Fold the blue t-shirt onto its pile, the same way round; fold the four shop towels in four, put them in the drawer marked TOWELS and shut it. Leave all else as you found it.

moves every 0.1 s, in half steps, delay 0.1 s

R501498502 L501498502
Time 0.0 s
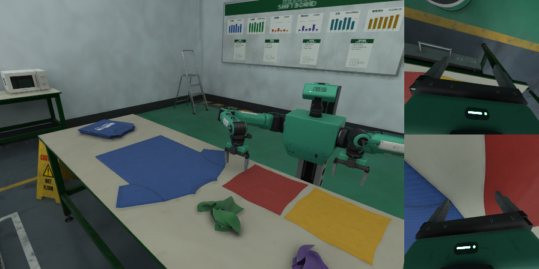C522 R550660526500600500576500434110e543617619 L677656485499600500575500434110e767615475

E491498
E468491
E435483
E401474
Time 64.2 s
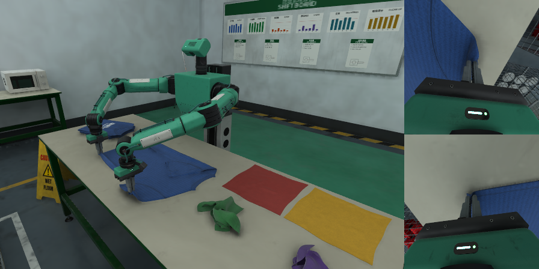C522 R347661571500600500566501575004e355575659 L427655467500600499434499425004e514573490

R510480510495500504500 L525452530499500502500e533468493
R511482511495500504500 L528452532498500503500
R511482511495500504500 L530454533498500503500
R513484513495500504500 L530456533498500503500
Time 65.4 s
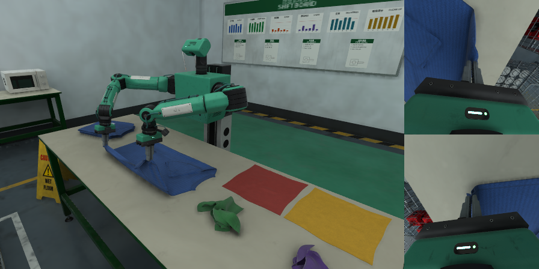C522 R354652579488598486565518574004e354570675 L446628490493599492434489425004e541556487

R515490517491500508500e501492521 L536476538495500504500e530484503
R513496515491500508500 L538490539495500504500
R512500514491500508500 L535502540496500505500
R513504513491500508500 L535516540496500505500
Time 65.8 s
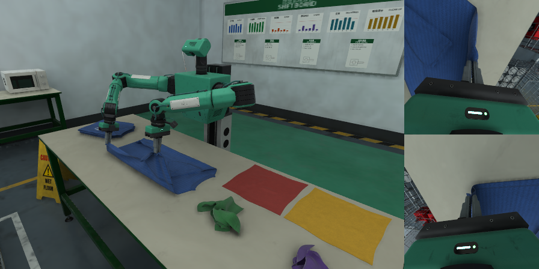C522 R357651582482596480563527573004e355569681 L453626498490599488435484426004e548554488

R513506513490500510500 L536526538494500505500
R513508515488500509500 L536536538494500505500
R513508515488500509500 L535538537494500505500e520512498
R512510514491500508500 L533538539494500505500e514512498
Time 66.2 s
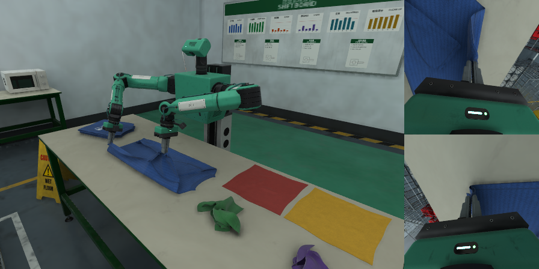C522 R359653584477594473562535570004e355571686 L460632505486598484435479427004e553557487

R511510511491500508500 L535538537495500504500e508516499
R511510511491500508500 L531540535496500505500e512520497
R511510511491500508500 L530538533496500505500
R509510512492500507500 L531538535495500504500
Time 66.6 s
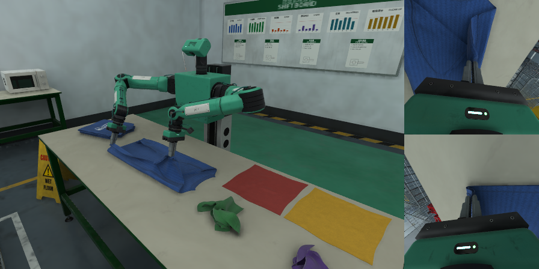C522 R361656587471590467559544567004e356574690 L467641514483596480436474428004e556561487

R509510512492500507500 L530540533494500505500
R509512512492500507500 L531542532495500506500
R511512511491500508500 L529542531496500505500
R510510510492500507500 L528542532498500503500
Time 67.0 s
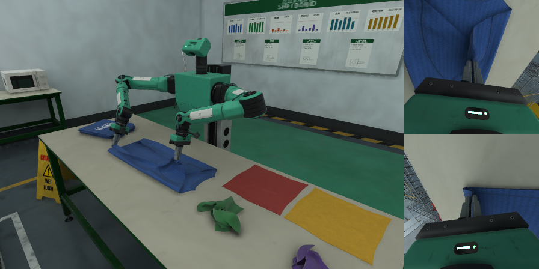C522 R363658589467587462557550565004e356577693 L472649520480595477437469428004e557567486

R509512512494500505500 L527542531496500502500
R509512512494500505500 L525540530496500502500
R510510510494500505500 L523536526e492522497
R508506506 L518526519499500502500e493518499
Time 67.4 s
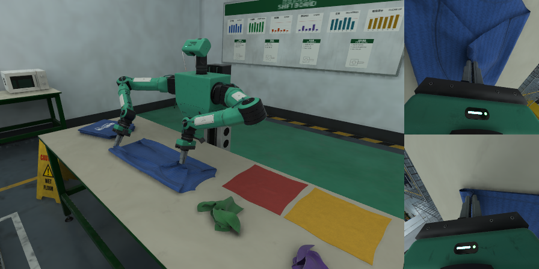C522 R365661591463583458555556562004e357580696 L478659527478594475438467429004e556573486

R505504506498500503500 L515518514e494516501
L507510508e496508499
Le496500499
L502498501
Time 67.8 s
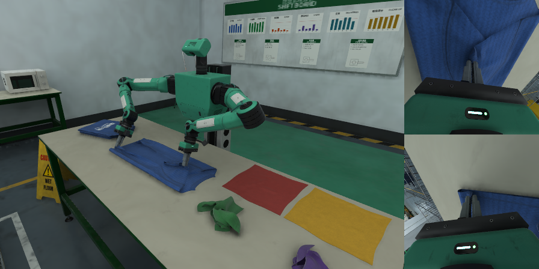C522 R365662592462582457554557562004e357580696 L480662528478594474438466429004e555575486

hold
R502498501
hold
L503500500
hold
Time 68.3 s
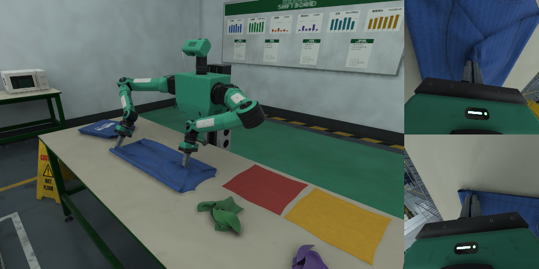C522 R365662592462582457554557562004e357580696 L480662528478594475438466429004e555575486

hold
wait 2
R505500504506500495500 L506502505504500498500
R509502507513500490500 L510502510508500493500
R511502511515500487500e495480484 L511502511510498490500
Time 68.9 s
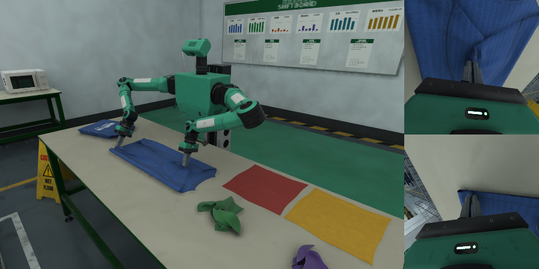C522 R366662592464584460555554563004e357579695 L481662529479595476437468429004e556574486

R511502511517500485510 L509502512510500490510
R510500510518500484505 L508504509512500491505
R507500508519500482503 L507502508512500491508
R505500506522500482500 L508500506511500489500
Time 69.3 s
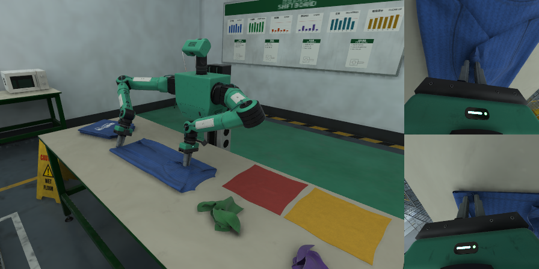C522 R367663594475592471561539569010e356576692 L482663531486598484436479426009e556573486

R505500506522500482508 L507500508511500489508
R508502506522500482500 L505502506511500489500
R507500508519500482500 L507502508512500491500
R510498510513500487500 L508500509508500493500
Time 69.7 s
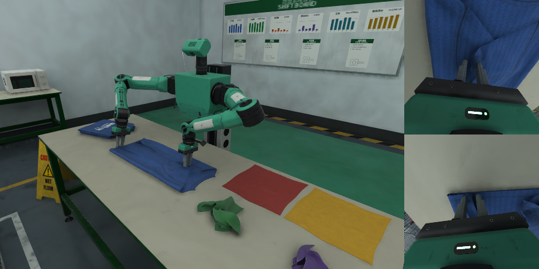C522 R369664596489599488565516574022e355573686 L483664532495600494434492425022e555573486

R513498513508500493500 L511498511505500496500
R518500519505500496500 L516498518505500496500
R520500523506500495500 L520500520505500496500
R522500524506500495500e500494503 L520500520505500494500e493496499
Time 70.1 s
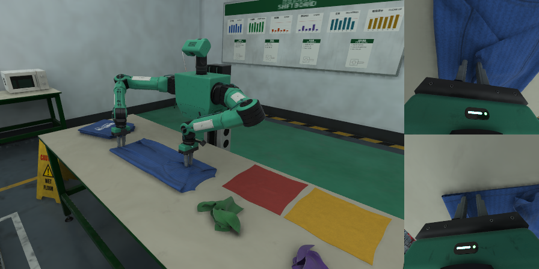C522 R372664599494600493566509575022e355573687 L486664535498600498434497425022e556573486

R521500522506500495500 L518500519505500494500
R520500520506500495500 L514500518506500495500
R517500521508500493500 L515500517506500495500
R515498517506500495500 L513498515505500496500
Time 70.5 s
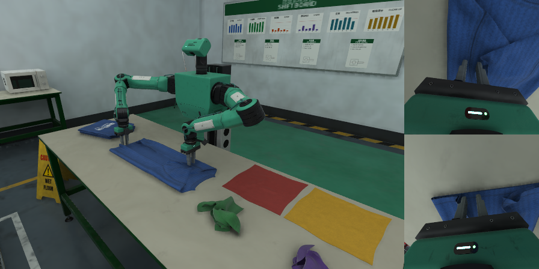C522 R375664603497600497566504575022e356573688 L489664539501600502434502425022e555573486

R512496514505500496500 L512496514505500496500
R511492511 L510492513504500495500
R510486510501500498500 L509486512502500497500
R508480509 L506480512502500497500
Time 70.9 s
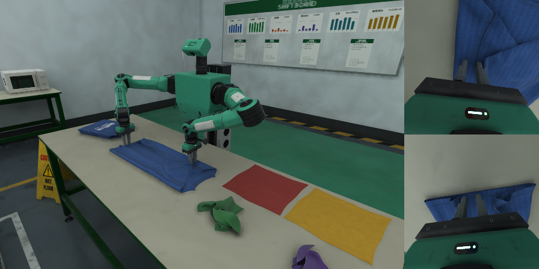C522 R378663606500600500566500575022e356572689 L491663542505600505434507425022e555572486

R508476509 L504476511502500497500
R507472508 L504474511502500497500
R505472504 L503474510
R503478502 L502478507503500500500
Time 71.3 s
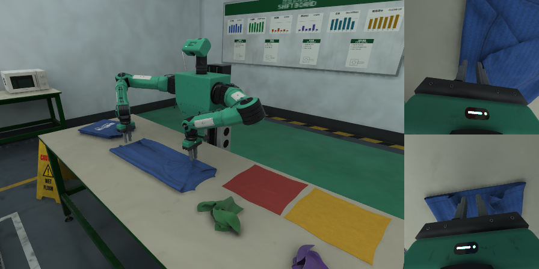C522 R379657607500600500566500575022e356571692 L492657544506600507435509425022e555570486

R503484502 L500484503
L500492503501500498500
R502496501
hold
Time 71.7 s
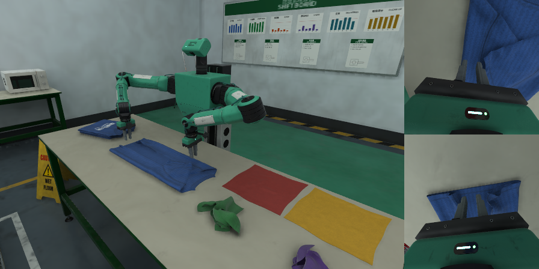C522 R379655608500600500566500575022e357570693 L492655544507599508435511425022e555569486

hold
R498496496500494500500 L489496511499494502500
R495494491500486500503 L473494525499486502503e452494496
R490494487500478500500e497490485 L456492540497478500500e418494497
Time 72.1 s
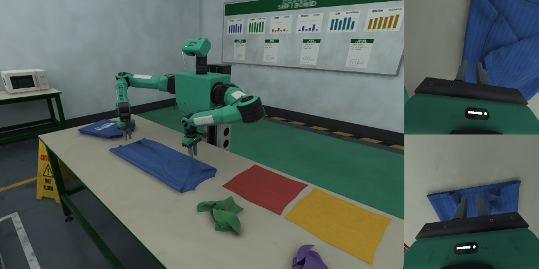C522 R379655607500600500563500577022e356570692 L490655546506600508437510423022e550569486

R487494485500472500500 L445492548496472502500e403500501
R488492483500468500500 L439492556496470502500e391502506
R488492483498468499503 L440492557496468502503
R488492483497468500500 L441492556496468502500
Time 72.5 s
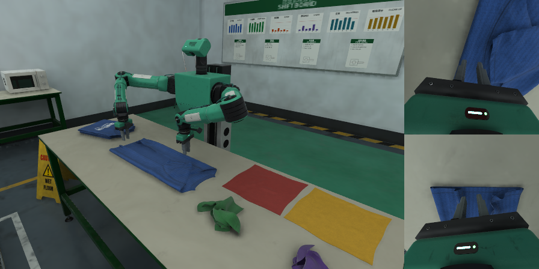C522 R375654603500600500543499590028e356568689 L476653557504600506457507410028e528568487

R488492483499470502500 L441492556496468502500
R489494481500470500500 L440492555496470502500
R491494483500470500504 L439494556498470503504
R489496484500468500500 L440496555498468503500e413506536
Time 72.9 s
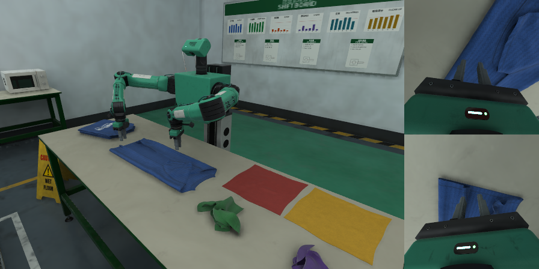C522 R373653599501600500524500597032e355568686 L464652567503600503476504403032e507570492

R489496484500468500500e498494480 L440496555496468502500e412500541
R489496484500470500500 L439496556496470502500
R491494485499470502500 L439496556498470503500
R493498487499468502500 L440500557498468503500
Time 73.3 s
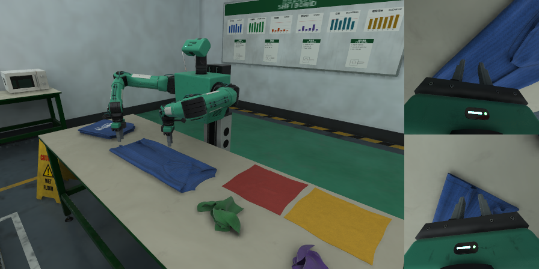C522 R370653596500600500498500600032e355567682 L449652581501600501502501400032e489571502

R492498484500468500504 L440498557499468502503
R491500485500468500500 L439500559499468502500
R491500485500468500500 L438500560500468500500e437514555
R493500487500470500500 L439500562500470500500e439512559
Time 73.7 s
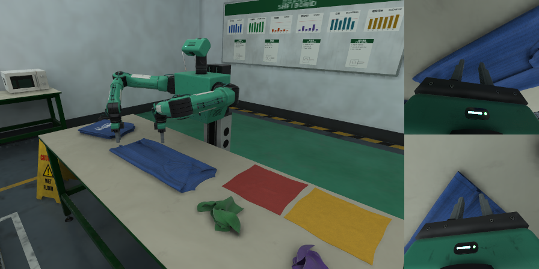C522 R368653593500600500477500597036e355567680 L437652591501600500523500403035e474574514

R493500487500470500500 L439502562500470503500e443512560
R493502487500468500500 L440504565500470503500e446514562
R493500487499468502503e499502484 L440502565502468501503
R494502488499468502500e499498484 L441504563502468501500
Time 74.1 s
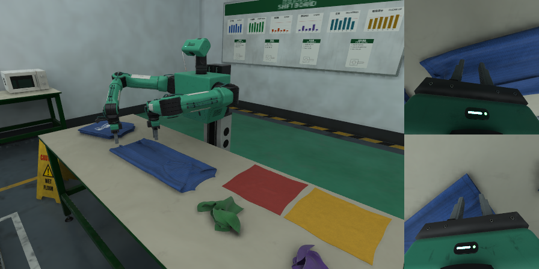C522 R365654589500600500453500588038e355568677 L421653606501600500547500412037e462577528

R494502488500470500500e499498484 L442506561499468502503
R494506488500470500500 L445508561499468502500
R494506488500470500500 L447508558502470501500
R496512489500472500500 L452514552502474501500
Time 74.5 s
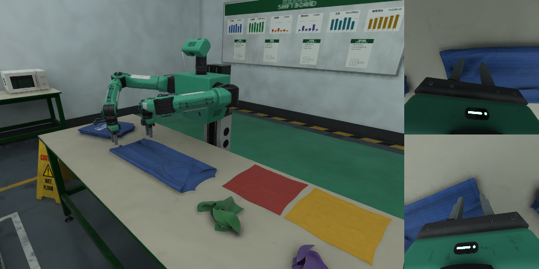C522 R363655587500600500434500575039e355568674 L408655619501600500567499425040e454580542

R497516490500478500500 L460520542500480503500
R498522493500486500500 L471526531499486502500
R501524496500492500500 L483526522500490500500
R504516498499496502500 L491516511
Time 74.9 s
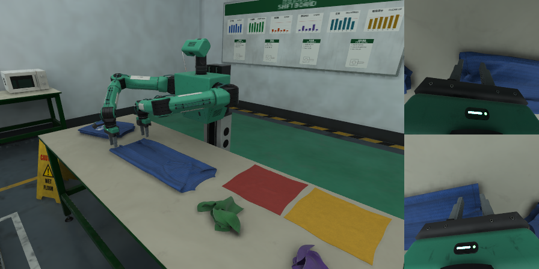C522 R363659585500600501425500567039e354571671 L402660626501600500574499433040e450585552

R503504500 L499504504
L503500500500500503500
R502496501500500500500
L503498500
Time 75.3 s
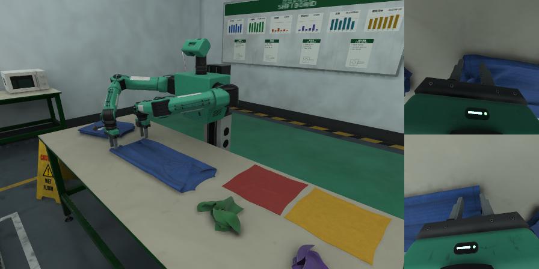C522 R363661585500600500425500566039e354571671 L401661627500600500575500434040e450586552

hold
R503498500
R504498498
L503496500
R504498498
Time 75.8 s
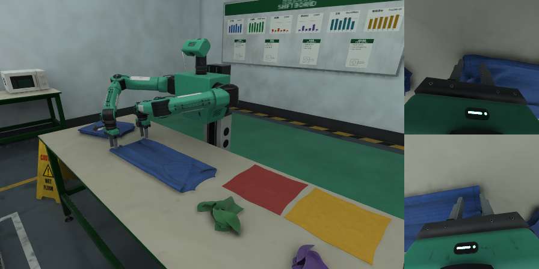C522 R363661585500600500425500566039e354571671 L401661627500600500575500434040e450586552

hold
hold
hold
R503500500 L503502500
R503504500 L502506497
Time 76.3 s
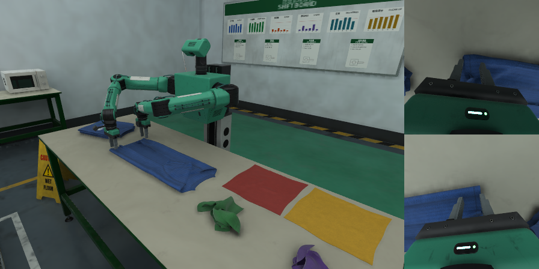C522 R363661585500600500425500566039e354571671 L401661627500600500575500434040e450586552

R504508498 L502510494
R505512496 L502512494
R505514496 L502514494
R505512496 L502514494e501500498
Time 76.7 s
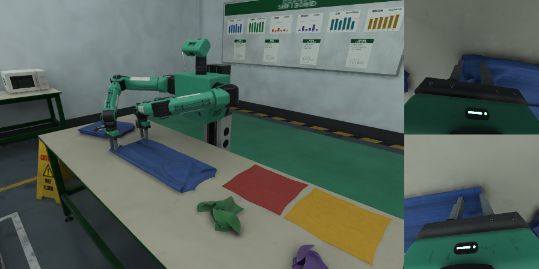C522 R363664584500600500425500566039e354573670 L401664626500600500575500434040e450587551

R505510496 L502512494e501500498
R505510496 L501510496
R504508498 L501508496
R504506498 L502506497
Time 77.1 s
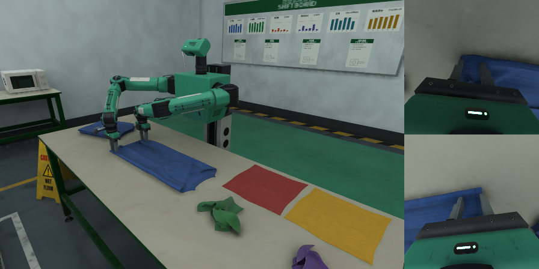C522 R364666584500600500425500566039e354574668 L401667625500600500575500434040e450588551

hold
hold
hold
R506504499500500500494 L502502497500500500493
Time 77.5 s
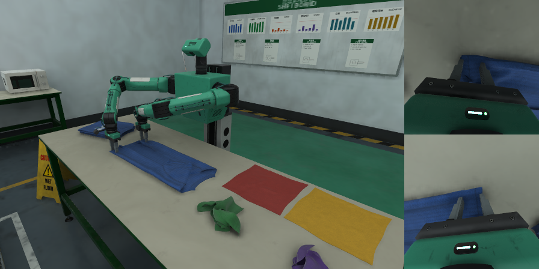C522 R364666583500600500425500566039e354574668 L401667625500600500575500434040e451588551

R507502498500500500490 L505502496500500500490
R507502498 L506502495
R507502498501500498490 L506502495500500500490
R507502498500500500490e501498493 L508502493500500500490
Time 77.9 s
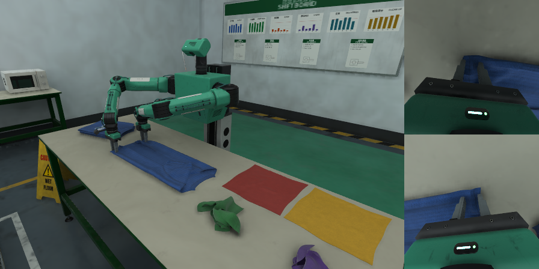C522 R365666583500600500425500566020e354574667 L401667624500600500575500434020e451588550

R507504498500500500497e501496493 L508502493498500499496
R508502496 L506502495
R508502496501500498493 L505502496500500500494
R508504496 L508502496
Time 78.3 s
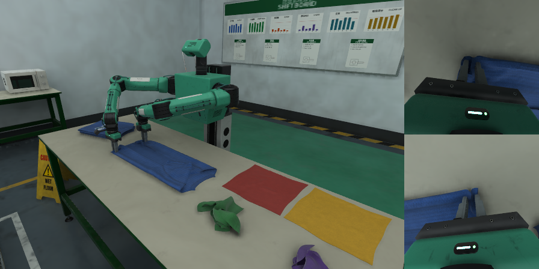C522 R366666582500600500425500566011e355573666 L402667623500600500575500434011e451588549

R508504496500500500496 L508502496500500500496
L506502495
R507504498 L506502495500500500495
R507504498 L506502495
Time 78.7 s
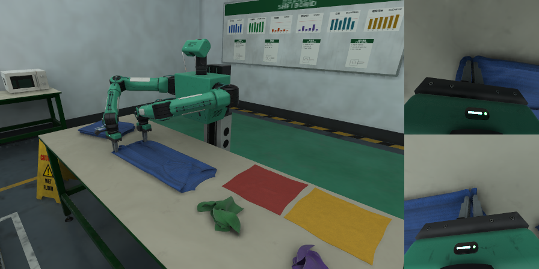C522 R367666581500600500425500566008e355573665 L403667622500600500575500434002e452588548

R508504496 L506502495
hold
hold
hold
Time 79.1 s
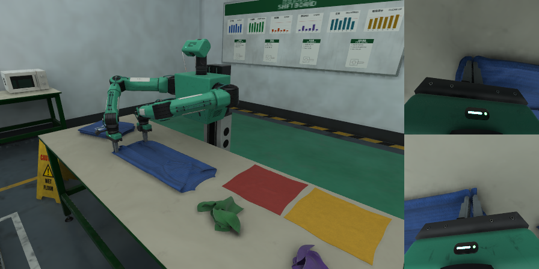C522 R367666581500600500425499566008e355573665 L404667622500600500575500434002e452588547

R507494498 L506490495
R511482493 L509478492
R515466487 L514464488
R519452485 L518454486
R524450483 L521450483e510464475
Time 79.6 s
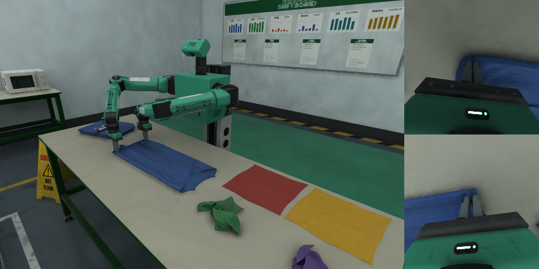C522 R369660578500600500425500566007e355571664 L406661620500600500575500434002e453584544

R525454481 L523452480e511468473
R526456480 L524456478e511476476
R527458478 L526460477e514480473
R530458475 L528460477e515476471
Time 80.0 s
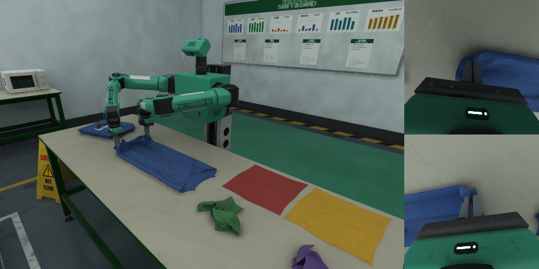C522 R374650574500600500425500566007e355565660 L410651615500600500575500434002e456577538

R531464476 L532462475
R528464474 L530464475
R527468475 L528470477
R522476482 L523478480
